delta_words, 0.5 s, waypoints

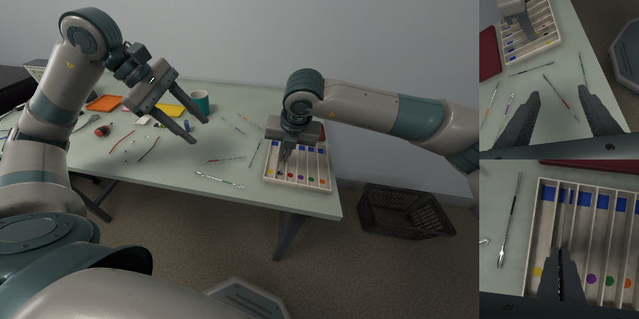R 142 415 394, 7 97 25, 97 0 -25, 3. L -114 292 381, 56 83 2, -36 27 -89, 61. Camera 458, 0 73 68, 100 0 0

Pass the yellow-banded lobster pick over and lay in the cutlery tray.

R down 14 near 1 close 3 L right 0 tipaway 0
